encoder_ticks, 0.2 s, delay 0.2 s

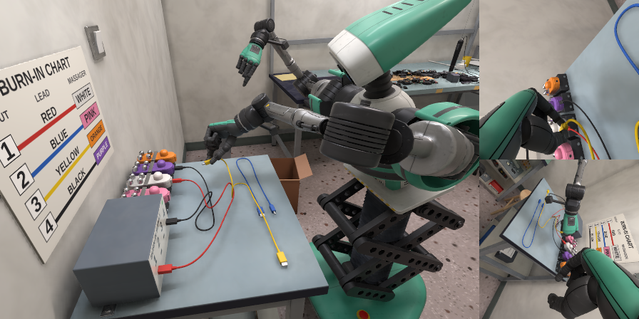R joints 148 104 -81 115 121 -96 -53, 376 -401 242, 40 -14 -90, 34 94 1, 11, tips 15 28 124, 15 66 126, 7 43 74, -10 40 66, -21 39 59. L joints 129 14 -102 105 53 -65 26, 570 -95 100, 63 32 -71, -44 90 2, 0, tips 15 -36 124, 16 -56 126, 7 -45 63, -10 -43 56, -22 -42 51. Torso joints 120. Base. Camera 637 606 489, -19 -85 -49, -97 24 -4
3735,3230,1124,3358,3427,957,1440,11,15,28,124,15,66,126,7,43,74,-10,40,66,-21,39,59,3517,2208,893,3243,2651,1313,2342,0,15,-36,124,16,-56,126,7,-45,63,-10,-43,56,-22,-42,51,120,0,0,2048

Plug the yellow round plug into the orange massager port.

3736,3229,1126,3356,3428,956,1440,11,15,28,124,15,66,126,7,43,74,-10,40,66,-21,39,59,3469,2110,915,3067,2723,1516,2108,0,17,-48,120,18,-43,122,7,-45,63,-10,-43,57,-21,-42,51,119,0,0,2048
